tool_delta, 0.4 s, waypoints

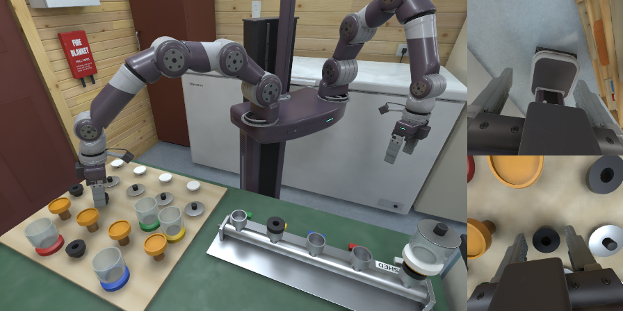R -408 493 550, -15 99 -8, -45 0 90, 59. L 534 442 675, 0 100 0, -86 0 -51, 94. Base. Camera 537, -1 54 84, 100 2 0

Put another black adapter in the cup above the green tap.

R500501502500500500500 L500500500500500500500 B500500500
